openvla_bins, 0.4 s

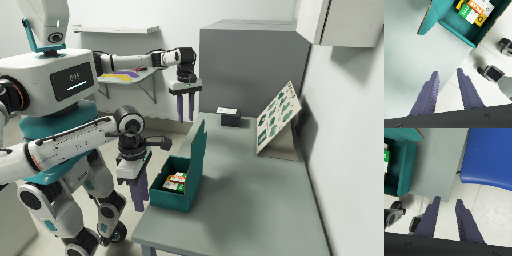R -143 211 669, 2 88 48, -14 47 -87, 32. L -26 -41 996, 0 89 46, -88 22 -42, 36. Base. Camera 650, 0 -88 -47

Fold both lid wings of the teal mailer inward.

160 87 114 127 52 75 74 160 123 87 126 208 167 71 128 128 128
